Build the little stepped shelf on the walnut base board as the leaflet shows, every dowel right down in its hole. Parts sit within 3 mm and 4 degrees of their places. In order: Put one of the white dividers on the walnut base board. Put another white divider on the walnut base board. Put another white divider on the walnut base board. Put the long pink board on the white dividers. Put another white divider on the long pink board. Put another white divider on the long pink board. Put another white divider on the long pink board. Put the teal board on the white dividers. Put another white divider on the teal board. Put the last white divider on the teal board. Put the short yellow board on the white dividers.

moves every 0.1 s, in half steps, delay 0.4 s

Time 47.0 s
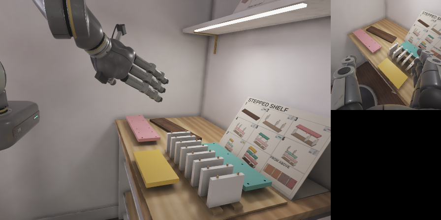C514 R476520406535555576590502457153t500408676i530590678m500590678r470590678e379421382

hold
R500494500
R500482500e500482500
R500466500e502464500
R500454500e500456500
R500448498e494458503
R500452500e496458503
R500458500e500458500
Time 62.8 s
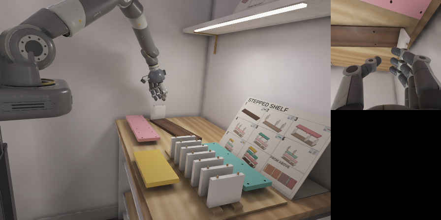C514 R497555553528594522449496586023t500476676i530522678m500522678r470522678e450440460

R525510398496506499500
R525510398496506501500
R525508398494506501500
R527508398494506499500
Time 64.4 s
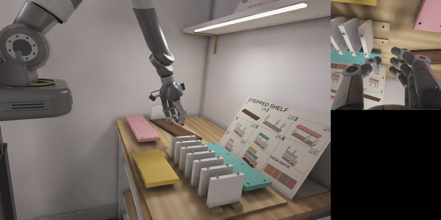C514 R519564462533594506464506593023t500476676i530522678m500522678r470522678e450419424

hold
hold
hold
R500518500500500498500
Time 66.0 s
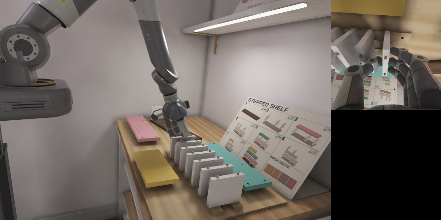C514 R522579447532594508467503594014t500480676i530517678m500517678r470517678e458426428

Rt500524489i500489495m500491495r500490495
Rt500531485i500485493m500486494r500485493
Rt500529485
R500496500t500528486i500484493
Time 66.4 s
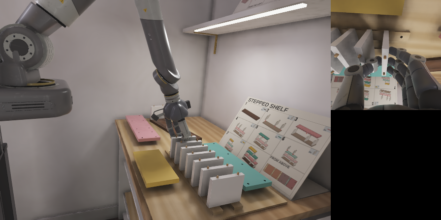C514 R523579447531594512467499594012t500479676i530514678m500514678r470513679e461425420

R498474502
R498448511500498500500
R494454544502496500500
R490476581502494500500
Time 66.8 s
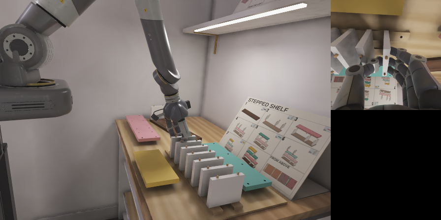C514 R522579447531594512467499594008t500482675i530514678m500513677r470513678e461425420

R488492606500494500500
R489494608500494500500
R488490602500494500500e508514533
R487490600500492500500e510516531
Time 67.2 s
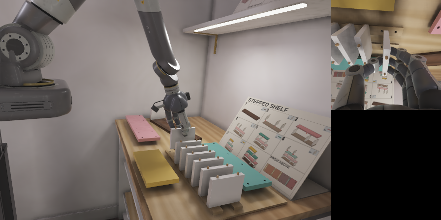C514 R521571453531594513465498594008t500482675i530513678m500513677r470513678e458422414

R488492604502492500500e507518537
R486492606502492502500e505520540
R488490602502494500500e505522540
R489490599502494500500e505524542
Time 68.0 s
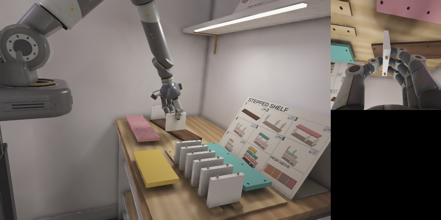C514 R516567500529594517456498590008t500482675i530513678m500513677r470513678e460428431

R489490599502494500500
R489490597502494500500
R492492579502494500500
R493496554
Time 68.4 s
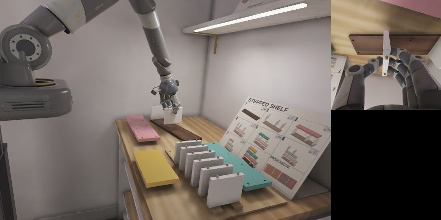C514 R514566522528594519451497587008t500482675i530513678m500513677r470513678e461435441

R497496527
hold
hold
R500500498500498500500
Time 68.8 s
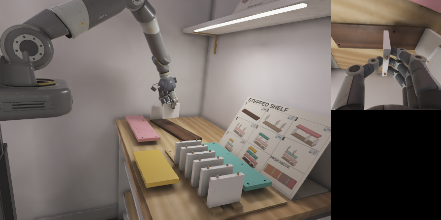C514 R512564542527594520447497585008t500482675i530513678m500513677r470513678e462443451

R500500500
hold
R498500500
R493512507
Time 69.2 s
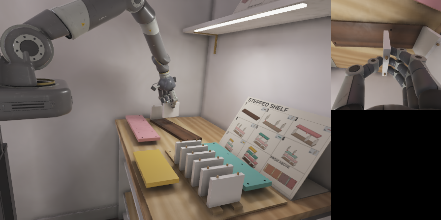C514 R512564544527594521447496585008t500482675i530513678m500513677r470513678e461444453

R489526516
R485536521500498500500
R487534519502498500500
R492532510
R496526503
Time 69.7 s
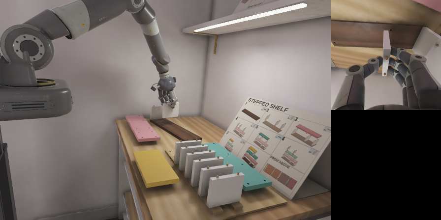C514 R511565544527594521446496584008t500482675i530513678m500513677r470513678e461445454

R500522500
R500518500t500527486r500484493
R500514500
R500514498
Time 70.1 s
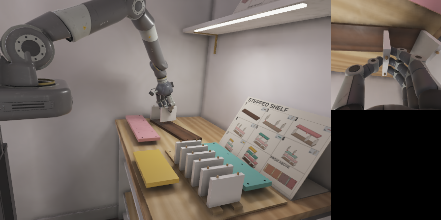C514 R508573548526594522446496584008t500482675i530513678m500513677r470513678e461450458

hold
hold
R500504500
hold
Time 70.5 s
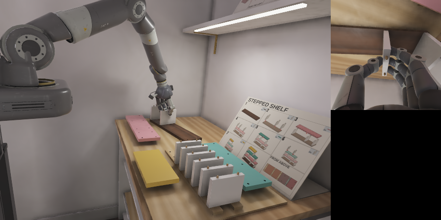C514 R508577548526594522446496584008t500482675i530513678m500513677r470513678e462452460

Rt500522490i500487495m500489496r500487494
Rt500509497i500495498m500496499r500495498
R500502500t500499500i500501500m500501500r500501500
Rt500498500i500502500m500502500r500502500
R500502500t500497500i500503500m500503500r500503500
R500500500t500496500i500504500m500504500r500504500
Rt500495500i500506500m500505500r500507500
Rr500505500
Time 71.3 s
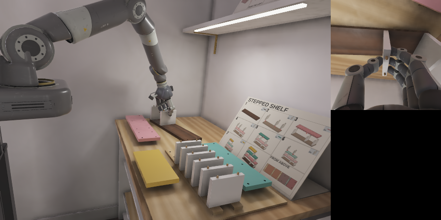C514 R508578548526594522446496584010t500482675i530515678m500515678r470514678e462453460

Rt500499500m500503500
R500496500
R500474500
R500444498
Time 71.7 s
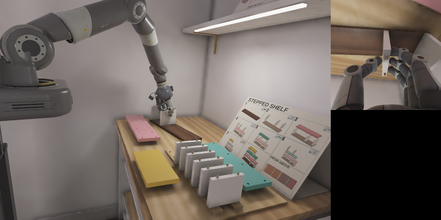C514 R508578548526594522446496584018t500477675i530519678m500519678r470519678e462453460

R499418496t500500501
R501408494
R507420468498502500500e496452456
R511446435496504501500
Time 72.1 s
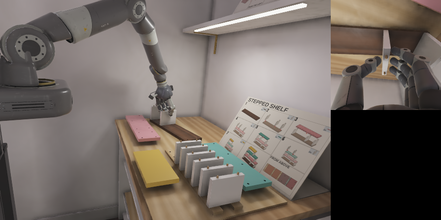C514 R508577548526594522445496584022t500476675i530522678m500521678r470522678e462452459

R515476410496506501500
R515498404496506501500
R517510402496506501500
R519512399496506501500
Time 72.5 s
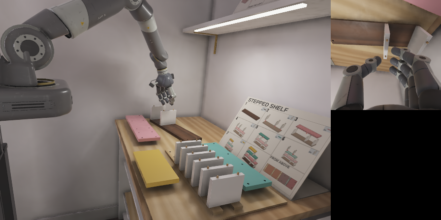C514 R509558545527594522446496584023t500476676i530522678m500522678r470522678e459441452

R518510397496506499500
R517510400496506499500
R515510402496508501500
R517512400496508501500
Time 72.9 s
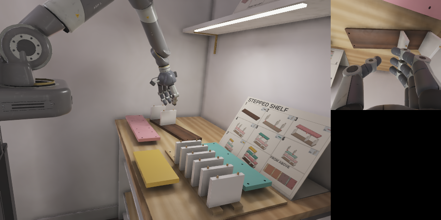C514 R512556525528594518449498586023t500476676i530522678m500522678r470522678e458432441

R517512400496506499500
R515510402496506499500
R515510402496506499500
R517510402496506501500
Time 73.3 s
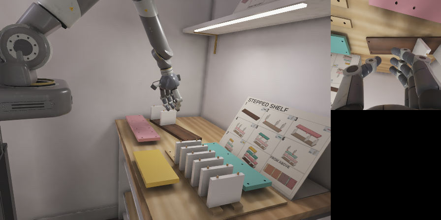C514 R516558503529595515454500589023t500476676i530522678m500522678r470522678e457425431

R517512400496506501500
R517512400496506499500
R517510402496506499500
R517510402496506499500
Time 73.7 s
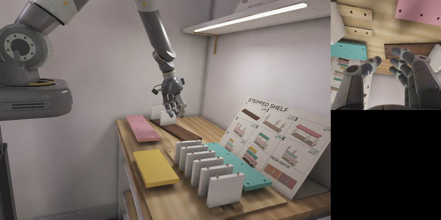C514 R519560481531595511458503591023t500476676i530522678m500522678r470522678e455421423

R517510402496506499500
R516510406496506501500
R511508427496506501500
R507506448
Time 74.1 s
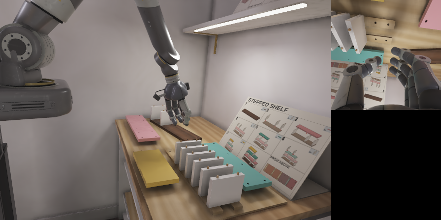C514 R523563459531595507462506592023t500476676i530522678m500522678r470522678e454419415

R503502473
R502500489
hold
hold
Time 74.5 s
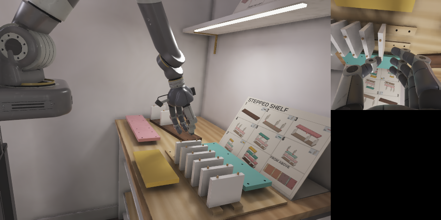C514 R526565439532595504466508594023t500476676i530522678m500522678r470522678e455418408

R500520502
R500540502
R500550502
R502548500500500498500
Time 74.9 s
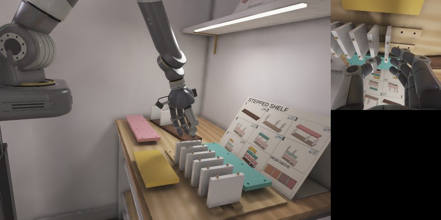C514 R526565435532595503466508594023t500476676i530522678m500522678r470522678e455418407

R500540498
R498528500t500505500i500496500m500497500r500495500
R500516498507500503500t500506500i500495500m500496500r500494500
R502504498511500504500t500506500i500495500r500494500
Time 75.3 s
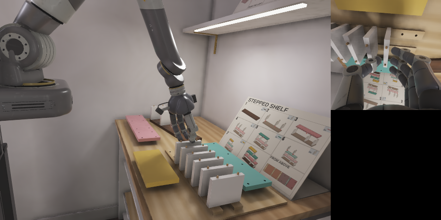C514 R527572436532595503466508594023t500476676i530522678m500522678r470522678e459422412

R503498495513502504500t500506500i500495500m500496501r500494500
R500498500513500504500t500506500i500495500m500496501r500494500
R500498500t500500499i500499500m500495500r500499499
Rt500500499m500497499
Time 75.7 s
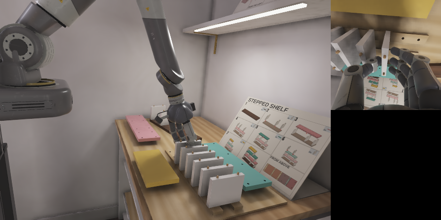C514 R526579436532595503466508594020t500478676i530520678m500520678r470520678e463426416

Rt500513494i500493497m500494497r500492496
Rt500525489i500487495m500489495r500486495
Rt500533483i500483493m500485493r500482493
R500496500t500531484r500483494
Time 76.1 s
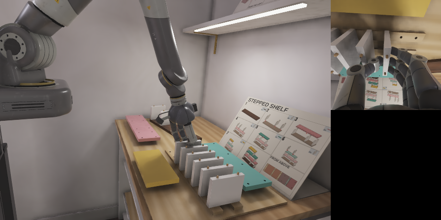C514 R527579435529595511467499594011t500482677i530516679m500516679r470515679e465426405

R500470500i500483493
R501444506m500484494
R510436531500496500500
R519446562502492502500e495498472
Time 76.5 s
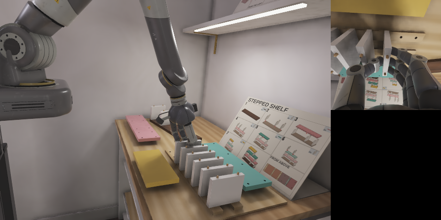C514 R527579435529595512466499594008t500484676i530515678m500515678r470514678e465426405

R528468587502492502500e516514497
R529488594502490500500e530526519
R530496598502488500500e536532530
R532496598502488500500
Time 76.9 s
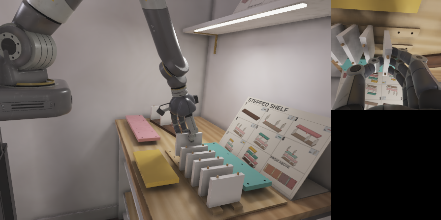C514 R527571436529595512466499594008t500484676i530515678m500515678r470514678e461423398

R532496598502490500500
R530496598502490500500
R529494596502488500500
R528494590502488500500
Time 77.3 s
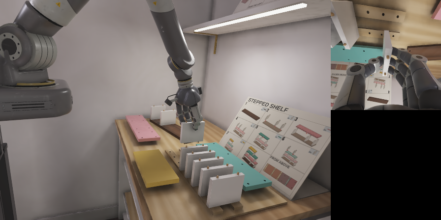C514 R534565458527595515458497591008t500484676i530515678m500515678r470514678e466427401

R523496571502492500500
R515498548502494500500
R508498523
hold
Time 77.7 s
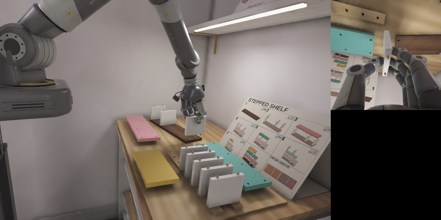C514 R540565477526595518452497588008t500484676i530515678m500515678r470514678e474436409

R500498500
hold
R498502500
R493514507502498500500
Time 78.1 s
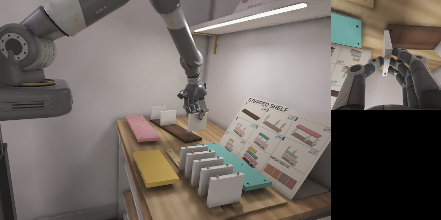C514 R544564491524595520447496584008t500484676i530515678m500515678r470514678e477441414

R488528514502496500500
R487536517502496500500
R487536517504496499500
R492532510
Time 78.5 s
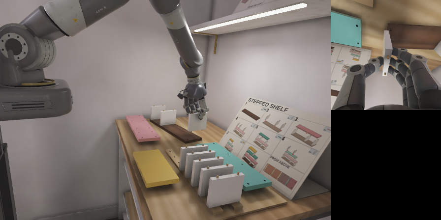C514 R544564491524595520447496584008t500484676i530515678m500515678r470514678e477441414

R496526503
R500520500
R500518500
R500514500
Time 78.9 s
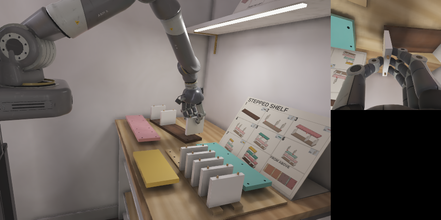C514 R542571495524594523444494583008t500484676i530515678m500515678r470514678e479445417

R500512500
R500506500
hold
R500504500
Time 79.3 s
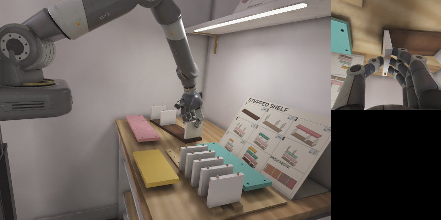C514 R541577495524594523444494582008t500484676i530515678m500515678r470514678e481447418

hold
Rt500522490i500487495m500487495r500487495
Rt500508497i500495498m500496498r500495498
R500502500t500499500i500501500m500501500r500501500
Rt500498500i500502500m500502500r500502500
R500500500t500497500i500503500m500503500r500503500
Rt500496500i500504500m500504500r500504500
Rt500494500i500505500m500505500r500506500
Ri500503500
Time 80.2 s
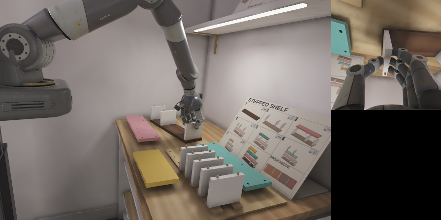C514 R541578495524594524444494582012t500482676i530517678m500517678r470516679e481448419

Rt500497500
R500494500t500497500i500503500m500503500r500503500
R500470500t500493500i500507500m500507500r500506500
R498440500t500497500i500503500m500503500r500503500
R496414501500498500500t500490500i500510500m500510500r500510500
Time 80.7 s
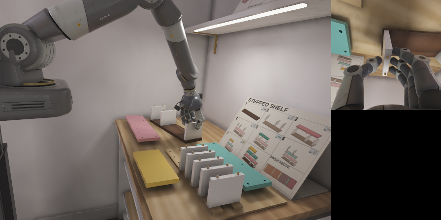C514 R541578495524594524444494582020t500477676i530521678m500521678r470521679e481448419

R490406502498494500500t500497500i500503500m500503500r500503500
R460434513493482497500t500490500i500510500m500510500r500510500
R431472524489468496500t500497500i500502500m500502500r500502500e476472504
R413506536487458494500t500490499i500510499m500510499r500510499e485486517
